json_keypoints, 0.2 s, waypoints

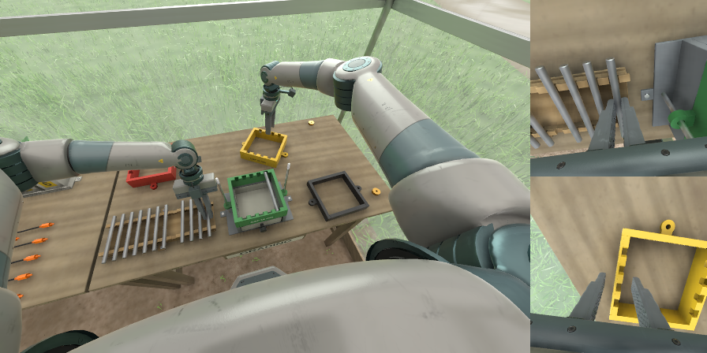R 790 -214 73, 0 0 -100, -83 56 0, 46. L 432 126 26, -34 0 -94, 0 -100 0, 11. Base. Camera 127 -18 657, 55 -14 -82, -25 -97 0
{"right": {"points": [790.0, -214.2, 193.2, 817.7, -232.4, 73.2, 762.8, -195.6, 73.1]}, "left": {"points": [472.7, 125.9, 139.0, 431.6, 111.0, 26.2, 431.5, 141.6, 26.3]}, "base": [0.0, 0.0, 0.000]}

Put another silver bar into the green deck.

{"right": {"points": [790.0, -214.3, 193.1, 817.8, -232.5, 73.2, 762.9, -195.7, 73.1]}, "left": {"points": [472.7, 126.1, 154.7, 431.6, 116.6, 41.9, 431.6, 136.6, 42.0]}, "base": [0.0, -0.1, 0.000]}
